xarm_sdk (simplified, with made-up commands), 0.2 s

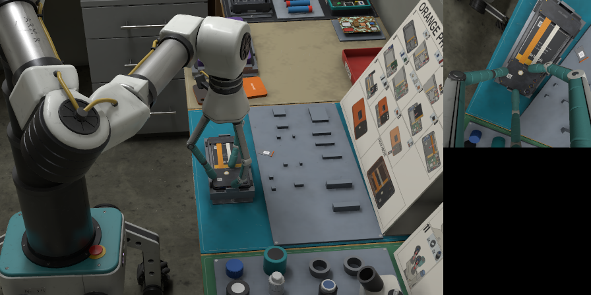R 399 -241 34, 0 0 -100, 100 4 0, 44, tips 0 -24 198, 28 13 198, -28 12 198. Base. Camera 343 -1325 958, 3 78 -62, 100 -5 0
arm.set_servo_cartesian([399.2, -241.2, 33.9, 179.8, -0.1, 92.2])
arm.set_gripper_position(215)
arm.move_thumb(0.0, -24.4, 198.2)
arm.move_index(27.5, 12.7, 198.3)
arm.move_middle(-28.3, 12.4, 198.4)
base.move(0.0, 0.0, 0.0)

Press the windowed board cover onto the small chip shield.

arm.set_servo_cartesian([398.0, -241.2, 31.7, 180.1, -0.1, 92.2])
arm.set_gripper_position(235)
arm.move_thumb(0.0, -32.4, 199.2)
arm.move_index(28.5, 15.7, 199.3)
arm.move_middle(-28.3, 16.4, 199.3)
